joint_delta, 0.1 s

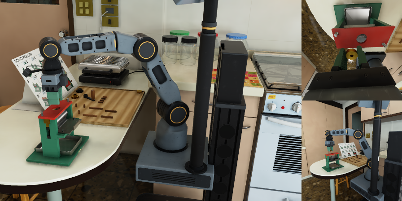R joints -31 20 73 0 88 -158, 468 250 995, -1 -1 -100, 16 -99 0, 29. Torso joints 320. Base. Camera -53 1248 1436, 15 -91 -38, -98 -18 2

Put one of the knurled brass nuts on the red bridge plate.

R488598354499548475473 B500500500
